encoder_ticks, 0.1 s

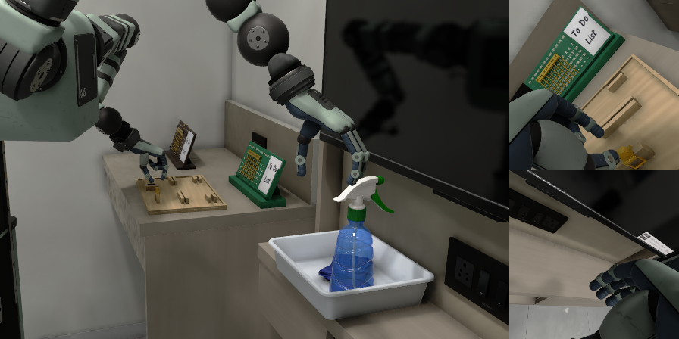R joints 150 2 -15 110 -1 -4 9, 538 -321 299, -1 1 -100, 93 -36 -1, 61, tips 13 3 105, 17 76 105, 3 76 105, -11 76 102. L joints 141 78 -74 133 -79 28 -105, 192 440 75, 13 5 -99, -92 -38 -14, 9, tips 13 -24 104, 13 -55 105, 5 -37 62, -8 -33 55. Torso joints 779. Base. Camera 415 -1110 507, 3 97 -25, 100 -2 2
3757,2073,1877,3301,2038,1999,2153,61,13,3,105,17,76,105,3,76,105,-11,76,102,3653,2936,1208,3559,1149,2368,855,9,13,-24,104,13,-55,105,5,-37,62,-8,-33,55,779,0,0,2048

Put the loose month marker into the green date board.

3757,2072,1877,3301,2038,1998,2154,61,13,3,104,18,77,105,3,76,105,-11,76,102,3658,2955,1239,3515,1214,2372,893,11,13,-23,105,13,-56,106,5,-37,62,-8,-33,56,779,0,0,2048
